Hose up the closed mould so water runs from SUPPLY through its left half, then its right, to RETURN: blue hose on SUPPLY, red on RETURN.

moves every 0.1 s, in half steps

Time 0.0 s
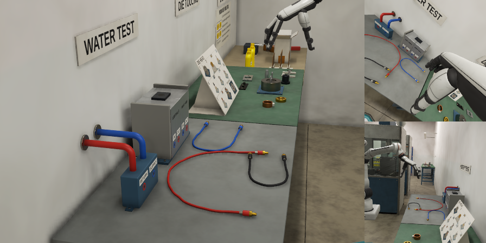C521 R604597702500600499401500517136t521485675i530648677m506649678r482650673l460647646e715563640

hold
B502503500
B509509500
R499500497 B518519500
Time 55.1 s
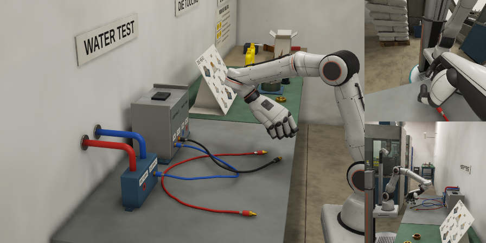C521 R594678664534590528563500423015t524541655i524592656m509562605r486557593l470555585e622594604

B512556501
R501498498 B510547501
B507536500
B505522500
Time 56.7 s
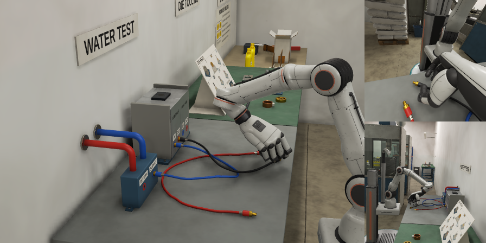C521 R584689643533590529566500425015t524541655i524592656m509562605r486557593l470555585e610596583

R501512498
hold
R500500500
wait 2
R503498499
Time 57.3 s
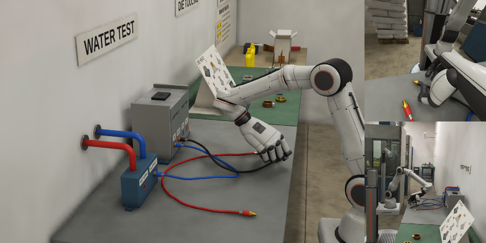C521 R584691643533590529567500425015t524541655i524592656m509562605r486557593l470555585e610596583

hold
hold
hold
R503502504t500502500
R507508508t501506499i501496499m500500499r500500499l500500499
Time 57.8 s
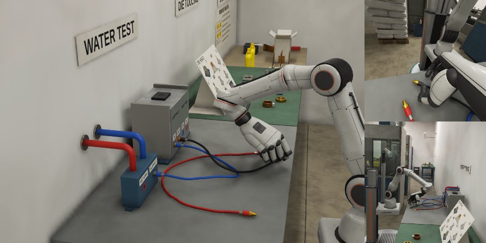C521 R584691643532590529567500425015t524541655i524592656m509562605r486557593l470555585e610596583

R510516510500502500500t500503500i500498500m500500501r500500501l501500500
R510520510t500503499i500497499m500499500r499500500
R505522507500502500500t500507497i501493497m500500497r500500497l500501497
R502522501t500499501i500499501m499500500r500500501l500500501
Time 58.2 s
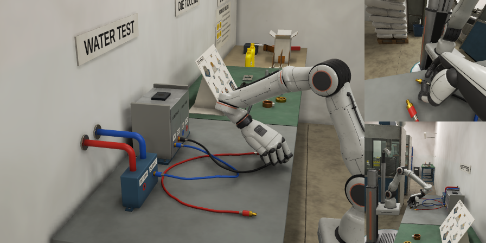C521 R586695646533590529565500424007t525547653i525588655m509562604r486557592l470556584e609597586

R500518500t500501502i500497502m500500501l500500501
R501510498t500495502i500498502r500500502
Ri501495500
Ri501495500
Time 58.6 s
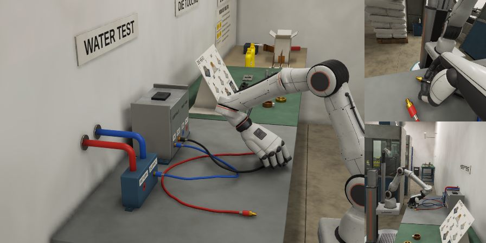C521 R586698646533590529565500424006t525545654i526585656m509561605r486557594l470555585e608598586

R502500501i500495500
Ri500495500
Ri500495500
Rt500505499i501498498l500500499
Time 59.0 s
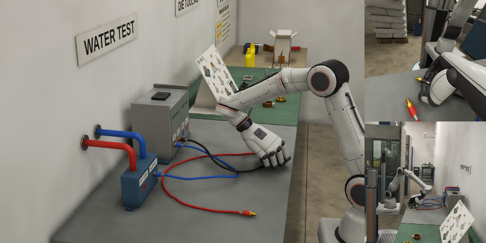C521 R586698646533590529565500424005t525544654i526579657m509561605r486557594l470555585e608598586

R500498500t501512496i502493495m500500496r500500496l500501497
R500490500502496501500t501517493i502488492l501501496
R497478501504492502500t501512495i501490495m500500495r500500496l501501496
R495454502504484505500t501506498i501495498m500500495r500500496l501501496
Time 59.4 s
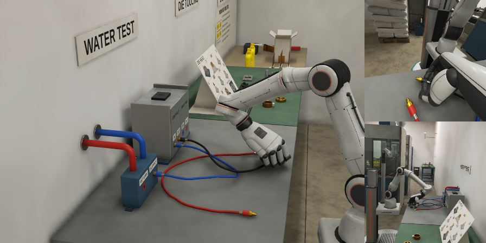C521 R586696646531590531568501426001t524548653i526579655m509562601r486557590l470557581e609597585

R489436503504474505500r500500496
R483436507506468506500i501494497m500500496r500501496l500501497
R476450512506466506500t501509497i501492496m500500496r500501496l500501497
R469468515504464505500t502510496i502491495m500500496r499501496l500501497
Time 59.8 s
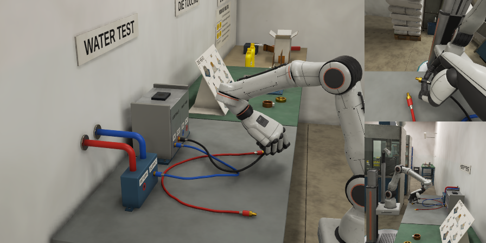C521 R581684649519590539582507443002t524547654i526579656m509562595r486558585l470558576e615592577

R465484520505462503500t502512495i502489494m500500496r499501496l500501497
R462494521505462503500t502513494i502488493m500501496l500501497
R464494521503464504500t502515493i502486492r500502498
R463494523502462505500i503487493m500502498r500502498
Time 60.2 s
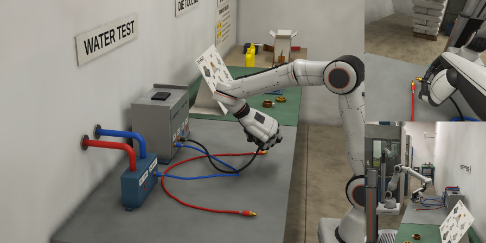C521 R573682653507589545593510465002t524548654i526579656m510562590r486559581l469559573e616592574

R463496523502462505500t502516493i503485492
R463498523503462504500i503485493r499501499
R463496523502462505500
R463494523502462505500
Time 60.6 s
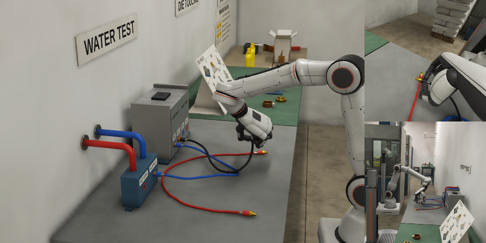C521 R563681659490589545599513496002t524548654i527579656m510564589r485560580l469559572e618591572

R463494523502462505500
R462496525502462505500
R464496526499462506500
R464496524499462506500
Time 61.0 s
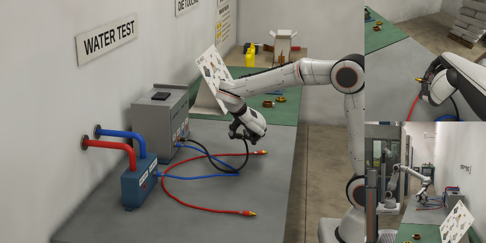C521 R554681664475588539596516523002t524548654i527579656m510564589r485560580l469559572e620590570

R463496528500462504500
R464496526500464504500
R463496528499462506500
R463494528499462506500
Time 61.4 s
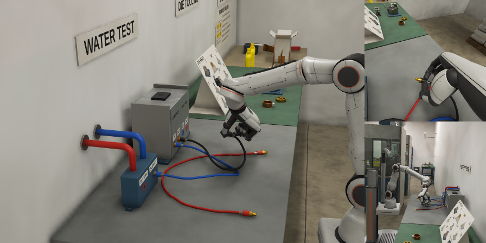C521 R545680668464588531587519546002t524548654i527579656m510564589r485560580l469559572e622590571

R462494529499462506500
R463496528499462506500t504516493
R461496527497462505500
R463496528498464504500
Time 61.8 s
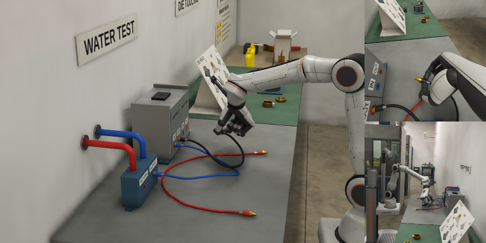C521 R535680674453587516567523570002t524548654i527579656m510564589r485560580l469559572e621590573

R459494530498462504500
R462496529497462505500
R460498529497464505500
R460506529497464505500
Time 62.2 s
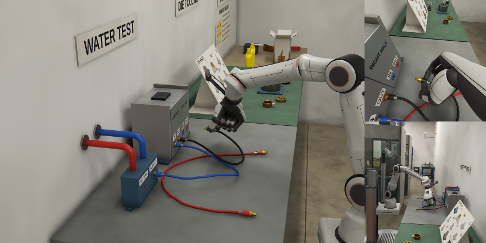C521 R525679680450586499545527586002t524548654i527579657m510564589r485560580l469559572e618592578

R459514526494464506500
R461526522493466505500
R462534521491472504500
R465530515493480505500
